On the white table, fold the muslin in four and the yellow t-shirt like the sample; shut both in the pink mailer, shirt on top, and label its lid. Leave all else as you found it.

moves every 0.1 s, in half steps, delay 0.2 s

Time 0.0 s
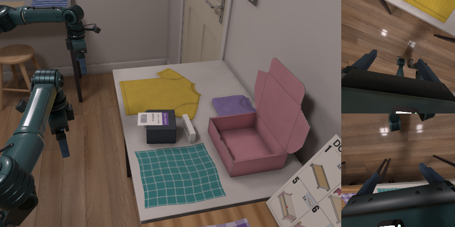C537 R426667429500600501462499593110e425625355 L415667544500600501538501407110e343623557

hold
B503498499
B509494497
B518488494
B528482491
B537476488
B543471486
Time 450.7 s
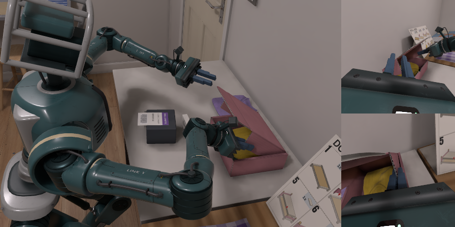C537 R574677440588544518517506402002e517635358 L546652497580498441446540426018e439653571

L501500508503506494500
L501500508503506494500
L500496502505512493500
L500498498506518489500
L501498496509522485500
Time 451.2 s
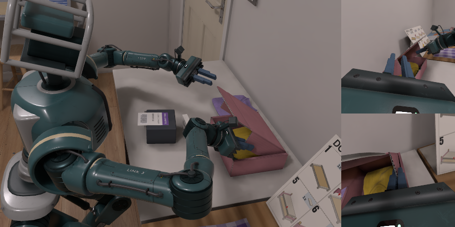C537 R574677440588544518517506402002e517635358 L546652498576497435443545431018e439668568

L503500496509522485500
L503498496509522485500
L501498494511524486500
L501496492511524486500
L502498490509524485500
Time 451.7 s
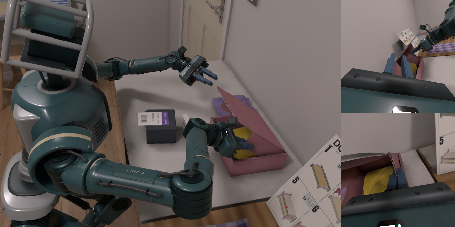C537 R574677440588544518517506402002e517635358 L546652497561494421437558448018e444680561

L504500490508522487500
L504498490510522488500
L502500488511522486500
L502500488511522486500
L504500488510522488500
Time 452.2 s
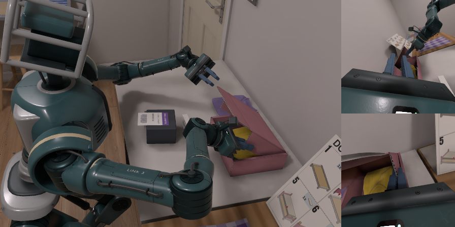C537 R573677440588544518517506402002e517635358 L546651495541495409436570468018e454682555

L504500487510524488500
L502500488508520489500
hold
hold
hold
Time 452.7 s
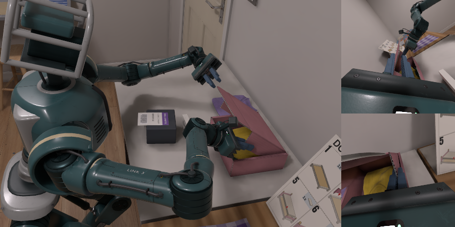C537 R573677440588544518517506402002e517635358 L547651492522499402440579486018e465679549

L504502499
L507504497
L509506493
L508506491502498500500
L508504491
L508502491
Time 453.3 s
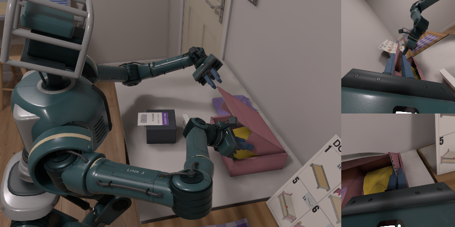C537 R573677440588544518517506402002e517635358 L548652491523500403440579486018e466679548

L506502487
L504502487500500500497
L504500487
L504500487500500500497
L502500486
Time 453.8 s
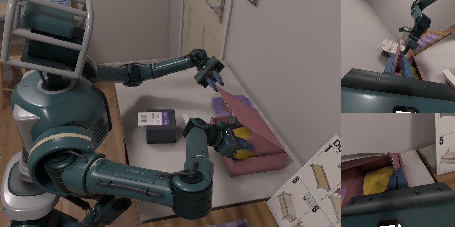C537 R573677440588544518517506402002e517635358 L550652488523500403440579486016e467679547

L502500486
L504502490
L503500492
hold
L500500498
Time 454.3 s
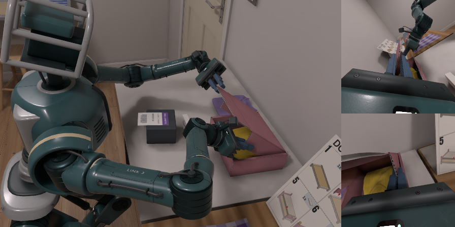C537 R573677440588544518517506402002e517635358 L551652484523500403440579486013e468679546

L500502500500500500487
hold
L500500500
hold
hold
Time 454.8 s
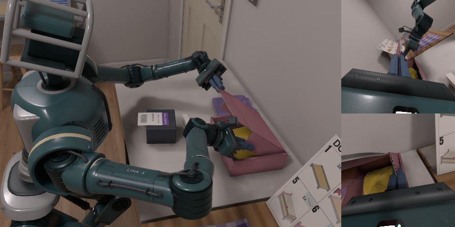C537 R574677440588544518517506402002e517635358 L551653484523500403440579486003e468679546

hold
hold
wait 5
R500500498500502500510
R500500498500502500504
hold
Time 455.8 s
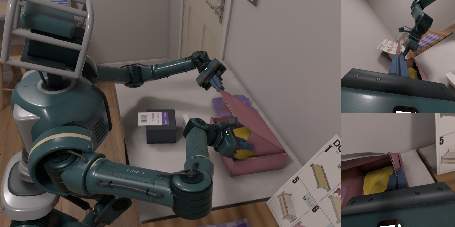C537 R574677440588544518517506402003e517635358 L551653484523501403440579487002e468679546

hold
R498500502500500500508
hold
R496498499
R494498499
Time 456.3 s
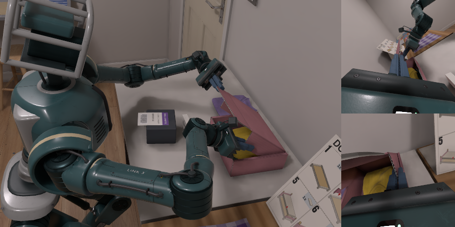C537 R573677440588544517516506402012e517635358 L551652484523501403440579487002e468679546

R490496498
R486494498
R483492495
R481492493
R479492492
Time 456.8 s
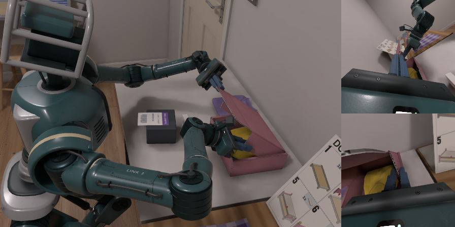C537 R571676439588544518517506402012e517634357 L551652484523501403440579487002e468679546

R479490492
R479490492
R481488495
R483488495500500500503
R487488494e495488493
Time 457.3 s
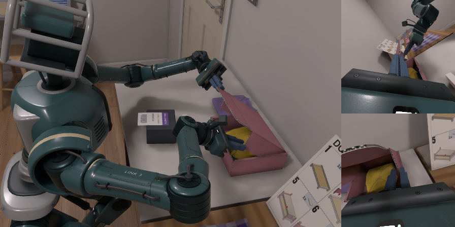C537 R565673437588544518517506402012e516633355 L551652484523501403440579486002e468679546

R489490492499500504500e493486491
R491490490497498508500e492486488
R494490485494496509496e488486478
R497488479494496509500
R500488476494496511500
